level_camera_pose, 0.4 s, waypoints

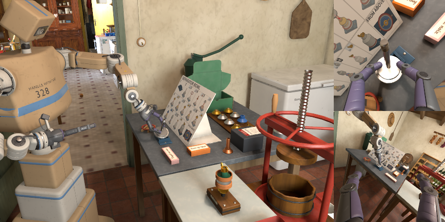R -333 430 966, 68 9 73, 69 -41 -60, 126, tips 0 -74 146, 0 74 147. L -52 601 1331, 59 80 7, -38 35 -86, 32, tips 0 25 146, 0 -24 147. Base. Camera 1492, -1 36 93, 100 3 0
R417608492568509573569459440126t500500500i500500500 L487650583559580507462535414032t500500500i500500500 B500500500

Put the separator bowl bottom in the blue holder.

R417608492568509573569459441126 L487651583556582508462535414021t500492498i500511496
